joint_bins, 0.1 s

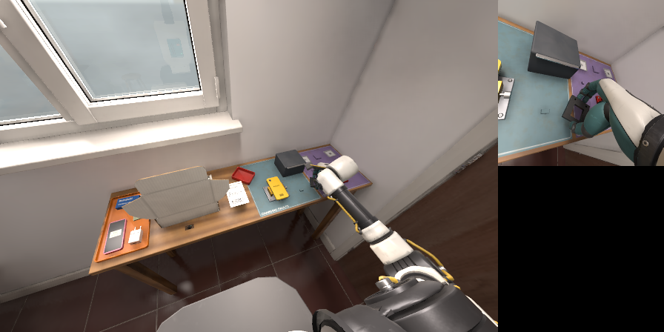R joints 2 47 103 24 -69 42, 459 -492 58, 0 0 -100, 87 -49 0, 50, tips 15 14 124, 24 79 125, 6 79 125, -10 42 56, -22 42 51. Torso joints 306. Base. Camera 102 -32 647, 66 -23 -71, -32 -95 2

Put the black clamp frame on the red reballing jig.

127 132 125 134 134 124 94 128 128 128 128 128 128 128 128 128 128 128 128 128 128 128 128 128 128 128
